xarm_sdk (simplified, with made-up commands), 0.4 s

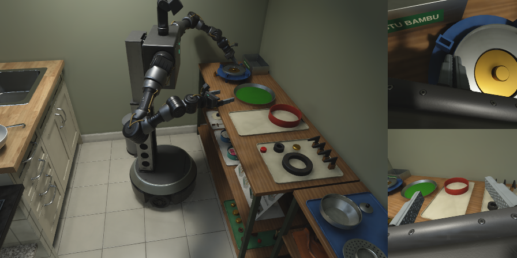R 413 -364 328, 83 56 -7, 56 -82 14, 110. L 571 585 87, 63 -14 -77, -26 -96 -3, 4. Base. Camera 296 -1593 1061, -2 79 -62, 100 5 2
right.set_servo_cartesian([413.3, -364.1, 327.6, 116.8, -81.1, 97.5])
right.set_gripper_position(850)
left.set_servo_cartesian([570.5, 585.0, 87.0, -177.6, -39.9, -16.7])
left.set_gripper_position(27)
base.move(0.0, 0.0, 0.0)

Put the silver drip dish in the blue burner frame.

right.set_servo_cartesian([413.6, -364.7, 327.2, 116.8, -81.1, 97.5])
left.set_servo_cartesian([571.2, 584.4, 71.6, -178.0, -40.0, -16.5])
left.set_gripper_position(0)
